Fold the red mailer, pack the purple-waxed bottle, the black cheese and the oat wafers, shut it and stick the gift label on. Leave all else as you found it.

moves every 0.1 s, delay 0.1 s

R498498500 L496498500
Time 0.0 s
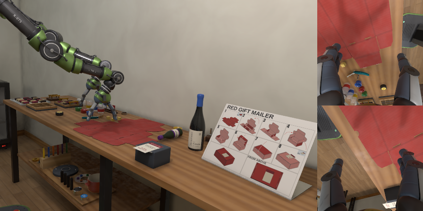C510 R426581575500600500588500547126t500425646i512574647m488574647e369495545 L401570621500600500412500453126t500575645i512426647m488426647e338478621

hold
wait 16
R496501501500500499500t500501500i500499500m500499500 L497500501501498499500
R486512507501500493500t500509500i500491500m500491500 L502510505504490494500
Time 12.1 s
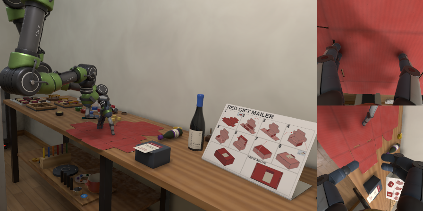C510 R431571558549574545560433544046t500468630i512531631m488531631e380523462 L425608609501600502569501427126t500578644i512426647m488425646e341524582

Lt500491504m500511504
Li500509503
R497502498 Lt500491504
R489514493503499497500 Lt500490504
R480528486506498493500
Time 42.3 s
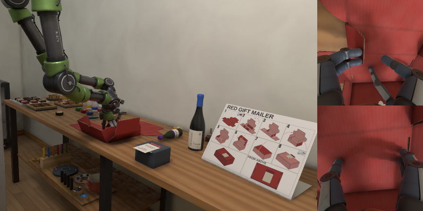C510 R435608595519597516572497431126t500424645i512574646m488574647e399527501 L436600625507599493572490432041t500532630i512473631m488474630e354516595

L509525491m500495501
L503509497m500496501
Rt500512505 L495487505m500497500
L487469513
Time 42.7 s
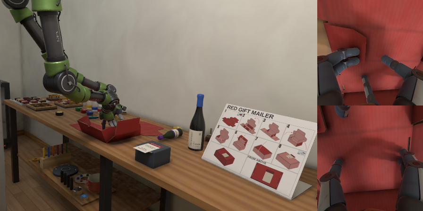C510 R435608595519597516572497431126t500424645i512574646m488574647e399526501 L438608623508599493572490432046t500532630i512470631m488469631e358513597

L479462520
Rt500513505 L472464525m500500499
L467475530m500501500
L462483532m500502500
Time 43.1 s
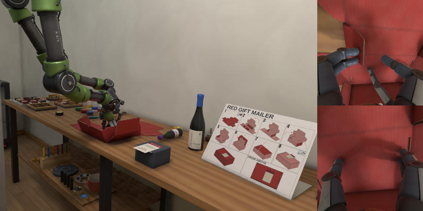C510 R435608595519597516572498431126t500424646i512574646m488574647e399526501 L433598628508599493572489432047t500532630i512469631m488467631e350517595

L454484529
Rt500513504 L445484525
L437488520
L432496518
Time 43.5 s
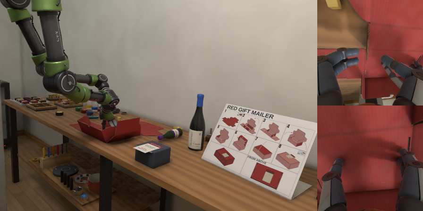C510 R435608595519597516572498431126t500425646i512574646m488574647e399526501 L420592637508599493572489432046t500532630i512469631m488469631e342521594

L430505517
L430512516
L432518515
L437524514
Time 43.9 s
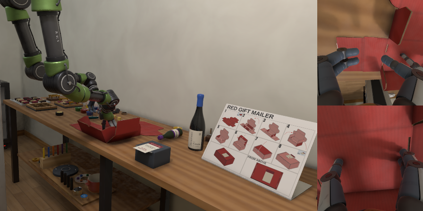C510 R435608595519597516572498431126t500425645i512574646m488574647e399526501 L395592643509599493572489432046t500532630i512469631m488469631e329525588

L445531512
L456534510
L472526506
L486515504
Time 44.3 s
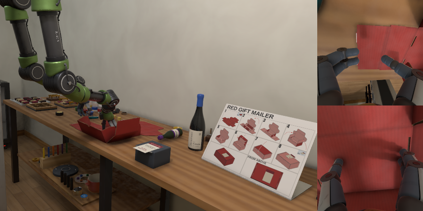C510 R435608595519597516572498431126t500425645i512574646m488574647e399526501 L380600646509599493572489432046t500532630i512469631m488469631e325525587

hold
L499502500
hold
Rm500474506
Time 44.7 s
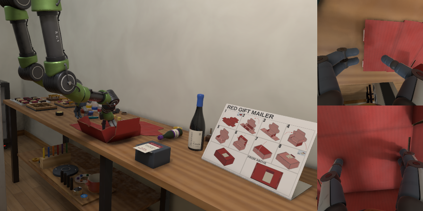C510 R435608595519597516572498431126t500425645i512574646m488574647e399526501 L376604647508599493572489432046t500532630i512469631m488469631e325525588

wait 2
L501508500
Rt500512505 L502517499500499501500
L502523498
L503523497
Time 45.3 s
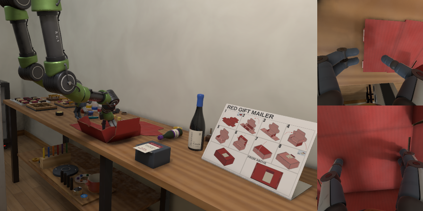C510 R435608595519597516572498431126t500425646i512574646m488574647e399526501 L376607647508599493573490432046t500532630i512469631m488469631e325525589

Rm500474506 L504517496
L506510494
L508504493
Rt500512504 L509502491
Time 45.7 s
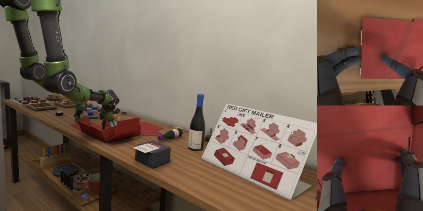C510 R435608595519597516572498431126t500425646i512574646m488574647e399526501 L377611646507599493573490432046t500532630i512469631m488469631e326525590

L508498492
L505494494
L505486495
L505478495i500503499m500503499
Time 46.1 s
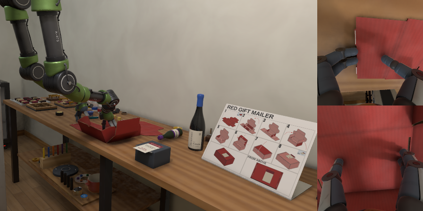C510 R435608595518597516572498431126t500425646i512574646m488574647e399526501 L379610644507600494573490432049t500532630i512466632m488466632e326525588

L508471492m500504498
Rt500511503 L512467488i500505498m500506498
L516467484498501497500i500507498m500507498
L520469481496501494500i500508498m500508498
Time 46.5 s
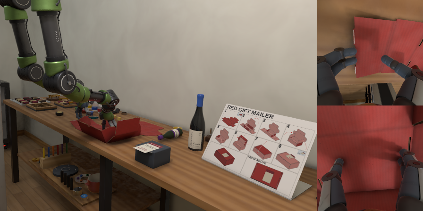C510 R435608595519597516572498431126t500426646i512574646m488574647e399526501 L381602642507600494573490432051t500532630i512464632m488464632e324526584

L521473479492501487500i500509498m500510498
L521478479487501480500i500510498m500510498
L518486481483502474500i500510498m500510498
Rt500510504 L515494484481502472500m500508500
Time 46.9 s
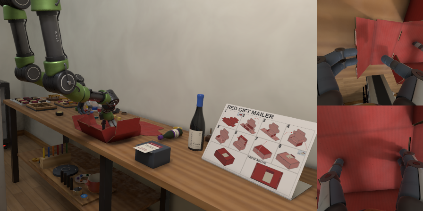C510 R435608595519597516572498431126t500426645i512574646m488574647e399526502 L386593637517598488571479433047t500532630i512468629m488468629e323526582

Rt500510504 L511507490484502476500
Rm500475506 L508521496489501482500i500500503m500500504
L504534500i500496504m500495506
L502543502499500496500i500490506m500490507
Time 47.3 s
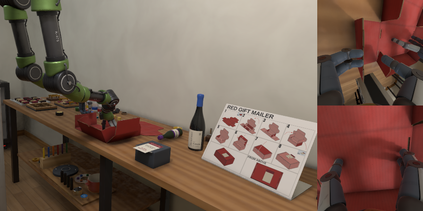C510 R435608595519597516572497431126t500425645i512574646m488573647e399526502 L390592633541587472560452437034t500532630i512480625m488482623e324526585

Rm500476506 L505521499i500493502m500492504
L509491493500500499500i500495501m500493502
Rm500477506 L516466485499500499500i500496500
L522455478498500498500i500498500m500497500
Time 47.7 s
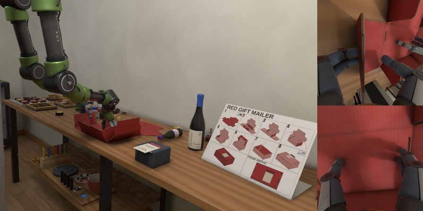C510 R435608595519597516572497431126t500425645i512574646m488573647e399527501 L391600633544585471559448437046t500532630i512469631m488469632e325525589

Rt500510504 L529456472498500498500
L534461467497500497500m500501499
L538469463495501495500i500501500m500503499
Rt500510504 L541477461493501493500i500502500m500504499
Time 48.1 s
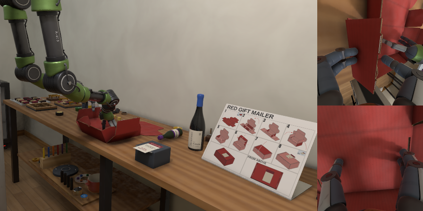C510 R435608595519597516572497431126t500425646i512574646m488573647e399526502 L400585625546583469558446439049t500532630i512467631m488465632e323527580

Rm500478506 L543487459491501491500m500504499
L543495459489501489500m500504499
L535500467491501490500
L521502480m500502500
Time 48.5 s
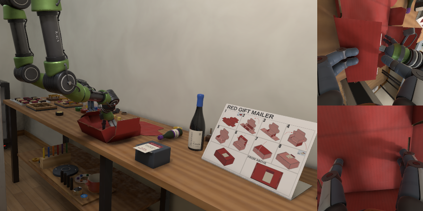C510 R435608595519597516572497431126t500425646i512574646m488573647e399526502 L412581613551577463552437442047t500532630i512468631m488468630e324527579

Rm500479506 L500501500500500500500
L480499520506499506500
L466502534509498510500
L459507541511498512500
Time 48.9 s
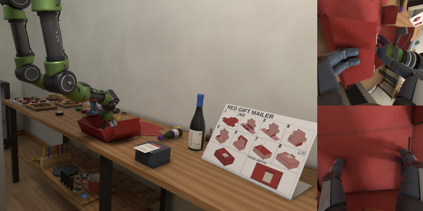C510 R435608595519597516572497431126t500425646i512574646m488573647e399526502 L415580611554575461550434444045t500532630i512469631m488472630e324527579

Rt500509503m500480506 L457513543512498513500m500498501
L457515543513498514500
L460503540515498515500m500498501
L464484536516498518500m500499500
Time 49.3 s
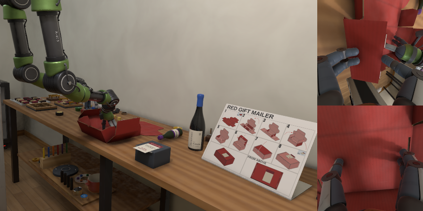C510 R435608595519597516572497431126t500425646i512574646m488573647e399526502 L402583623544585471559449438046t500533630i512469631m488470630e322527579

Rm500480505 L472463529518498519500m500499500
L479449522518497519500
Rm500481505 L487455513514498515500
L493470507
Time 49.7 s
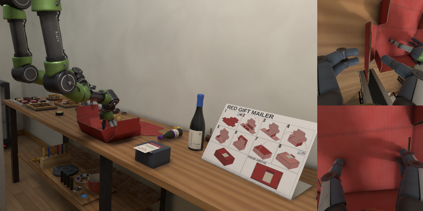C510 R435608595519597516572497431126t500425646i512574646m488573647e399526502 L390574634525596491569476432046t500533630i512469631m488469631e321527577

Rt500508503
hold
Rm500482505
hold
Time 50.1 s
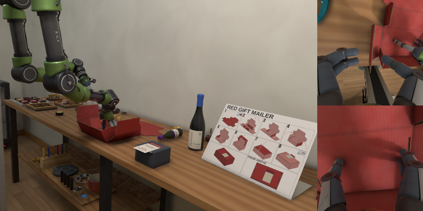C510 R435608595519597516572497431126t500425646i512574646m488573647e399526502 L389568636520598496571483431046t500533630i512469631m488469631e321527577

L502501500
Rm500482504 L513504507503499501500
Rm500483504 L530508517506499503500t500498500i500502500m500502500
L545512525510499505500t500490500i500510500m500510500
L554514530511499505500t500488500i500512500m500512500
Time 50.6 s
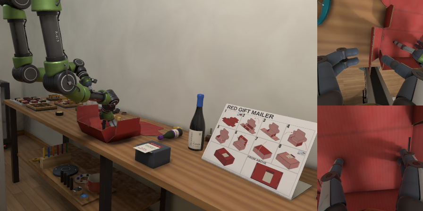C510 R435608595519597516572498431126t500425646i512574646m488573647e399526502 L393570638518598499571486431044t500531630i512470631m488470631e325526581

L555519526511499505500t500488500i500513500m500512500
Rm500483505 L554524519509499504500t500490500i500509500m500509500
L549531508506499503500t500495497i500504498m500504498
Rt500507503 L544537499503499502500t500496500i500505500m500504500
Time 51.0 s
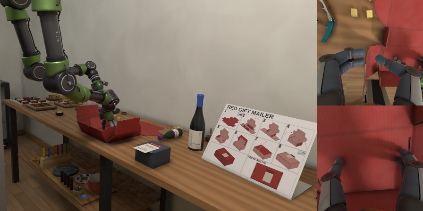C510 R435608595519597516572498431126t500425646i512574646m488573647e399526501 L410576647512599510572498431016t500517630i512483631m488483631e335524590

Rm500484505 L540542492501499502500t500497498i500503499m500503499
L538544488499500502500t500501501i500500501m500500501
L531542489499500501500t500498499i500502499m500501499
L520539491t500493497i500505498m500505498
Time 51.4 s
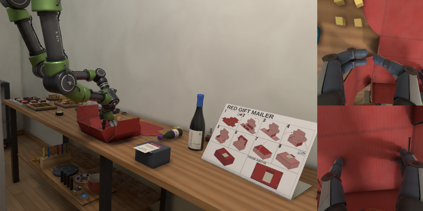C510 R435608595519597516572498431126t500425646i512574646m488573647e399526501 L421587645509599511573501432011t500515628i512486630m488486630e341521593

L511534494t500500501i500501500m500500501
Rm500485505 L506529495t500497499i500503499m500503499
L503520497t500502502i500499501m500500501
hold
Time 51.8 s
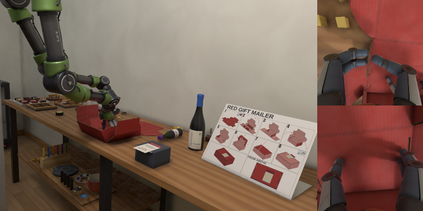C510 R435608595519597516572498431126t500425646i512574646m488573647e399526501 L426598643509599510573500432007t500512628i512489630m488488630e346519595

L501505500
Lt500499501i500501501m500501501
Rt500507502m500486504 Lt500496500i500504500m500505500
Lt500495500i500505500m500505500
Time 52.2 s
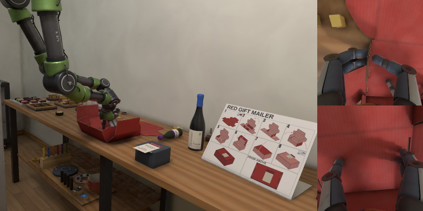C510 R435608595519597516572498431126t500425646i512574646m488573647e399526501 L427601643509599510573500432006t500512629i512489631m488489631e347518596

Lt500495500i500505500m500505500
Rm500486505 Lt500501500i500502500m500501500
Rt500506503 Lt500497497i500502498m500503498
Lt500492494i500506496m500506496
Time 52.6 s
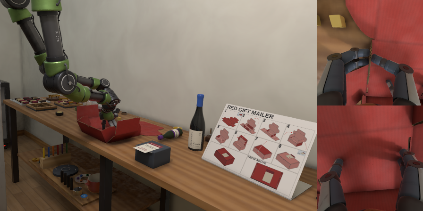C510 R435608595519597516572497431126t500425645i512574646m488573647e399526502 L427601643509599510573500432001t500510630i512492631m488492631e347518596

Lt500487491i500509494m500509494
Rm500487504
Li500509495m500509495
hold
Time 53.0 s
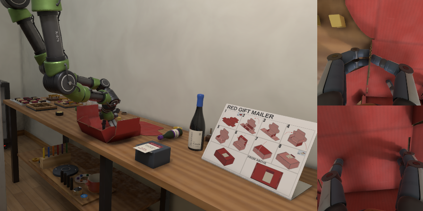C510 R435608595519597516572497431126t500425646i512574646m488573647e399526501 L427601643509599510573500432000t500507628i512493630m488493630e347518596

Rt500506502
hold
Rm500488503
L500499499
hold
Rt500505502m500488504
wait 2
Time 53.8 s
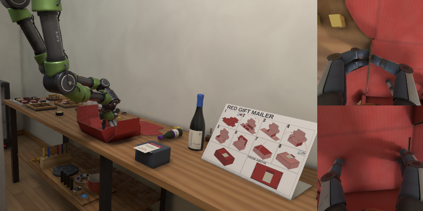C510 R435608595519597516572498431126t500425646i512574646m488573647e399526501 L427601643509599510573500432000t500507628i512493630m488493630e347519596

Rm500489504 L497495496501500498500
L493491492503501497500
L487488486505501494500
L482487481507501493500
L477488475509500491500t500489493m500510493
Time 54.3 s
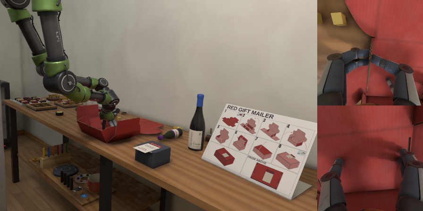C510 R435608595518597516572498431126t500425646i512574646m488573647e398526501 L425599641513598514573500431000t500507628i512493630m488493631e340522589

L473491471510500490500
Rm500489504 L471497468511500490500
L470503468510500490500
L472510471510501491500
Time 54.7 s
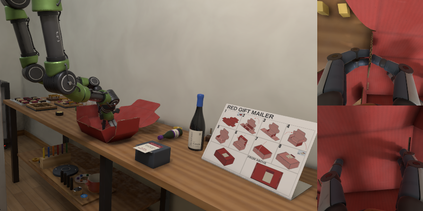C510 R435608595519597516572498431126t500425645i512574646m488573647e399526502 L418596633524594525573500431000t500507628i512493629m488493631e325527576

L475515475508503491500
Rm500490504 L478519481507507492500
Rt500504502 L481520487506510494500
L486517492504509496500
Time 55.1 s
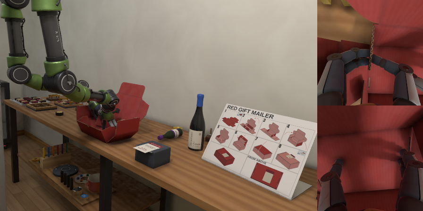C510 R435608595519597516572497431126t500425646i512574646m488573647e399526502 L411599627534588533570500428000t500507628i512493629m488493631e315528568

hold
hold
Rm500491503
hold
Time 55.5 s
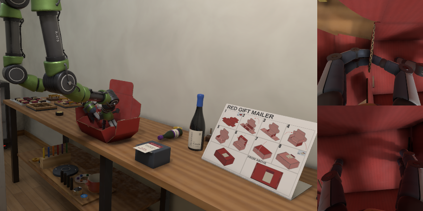C510 R435608595519597516572497431126t500425646i512574646m488573647e399526502 L409601625539586533565500424000t500507628i512493629m488493631e314528567

hold
Rm500491502 Lt500490494i500508497m500511492
hold
Rm500492502
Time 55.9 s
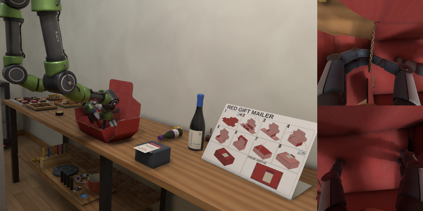C510 R435608595519597516572497431126t500425646i512574646m488573647e399526502 L409602625539586533565500424000t500507628i512493629m488493631e314528567

R498501496t500510500i500491500m500490500 L499505498
R496482494t500512500i500487500m500487500 L498505497
R490462490499501502500t500513501i500488500m500486501 L497505497
R482443485499500503500t500512500i500489499m500487500
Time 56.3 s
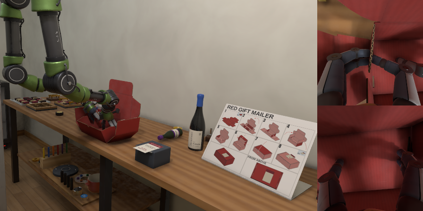C510 R434606594518597515572498431113t500434646i512563647m488564646e397527499 L409602625539586533565500424000t500507628i512493629m488493631e313528566

R471439477498502505500t500511500i500488500m500488500
R461445470497506507500t500511500i500488500m500488500
R454458463497512508500t500511499i500487498m500488498
R452474456497518508500t500511498i500488494m500488494
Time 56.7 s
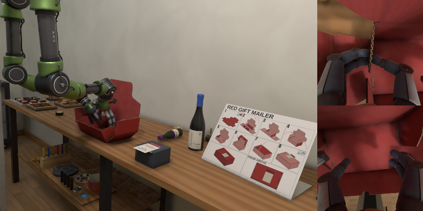C510 R426588587514598513570500429085t500447646i512550646m488549646e391528488 L409602625539586533565500424000t500507628i512493629m488493631e313528566

R450487451497522507500t500511493i500487488m500487488
R450496448498525507500t500513487i500488487m500488487 Lm500512491
R456509452498522506500t500512486i500496493m500496493
R469526461499516505500t500504493i500497495m500497495
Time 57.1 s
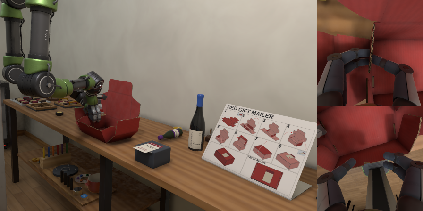C510 R412584574509599508555502416056t500460639i512534635m488534635e386526474 L409602625539586533565500424000t500507628i512493629m488493631e313528566

R486534478499509503500t500502497i500501500m500501500
R500532496t500507498i500494497m500494497
R510521512500502500500t500502498i500499499m500499499 L498504499501502499500
R516510521t500506498i500496498m500496498 L498504499504504495500
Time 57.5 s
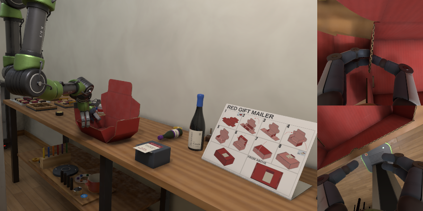C510 R406593565506600506542503409043t500470630i512530631m488530631e384525466 L409602625539586533565500424000t500507628i512493629m488493631e313528566

R515503522t500498500i500502500m500502500 L498504499507506490500
R510500516 L498504499511507485500
R504500510t500494501 L498504499513506482500
R500501507t500492502i500501500m500501500 L499504499514504480500
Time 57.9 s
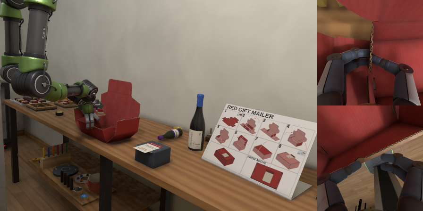C510 R410594571506600507541504409040t500474628i512531631m488531631e386526471 L409602625549578537561500420000t500507628i512492631m488493630e310527564

R498502506t500491503 L499504499514501480500
R498502505t500491503 L498504499514499480500
R497503505t500491503 L498503499513496482500i500510494
R497503504t500491503 L497503499512493485500
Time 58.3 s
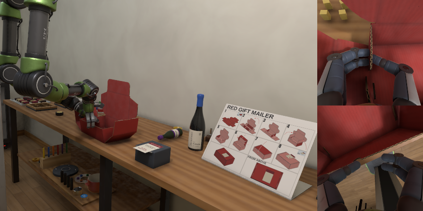C510 R410594573506600507541504409043t500471628i512531631m488531631e386526472 L409602625563562546559499419000t500507628i512492631m488493629e308527561

R497503504 L497503499509493489500
Rt500495502 L497502499506494494500
Rt500498501 L498502499503497497500
Rt500500501
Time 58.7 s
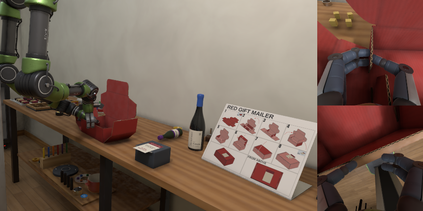C510 R409595574506600506541503409051t500463631i512531631m488531631e387526473 L409601626567549556564500424000t500508629i512493631m488493629e306527560

Rt500501500
Rt500502500 Li500509494m500511494
Rt500503499
Rt500503499
Rt500503499
R501500498
